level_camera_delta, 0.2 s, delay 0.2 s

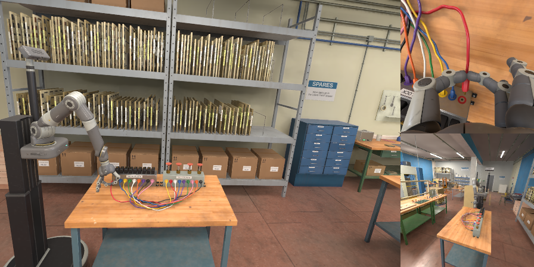R -609 841 1536, 21 97 7, -95 22 -23, 0, tips 0 -13 159, 30 95 176, 0 9 162, -30 94 176. Base. Camera 925, 2 24 97, 100 -8 0

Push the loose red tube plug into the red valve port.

R496524550500509498500t500515489i500500500m500474481r500501500 B500500500
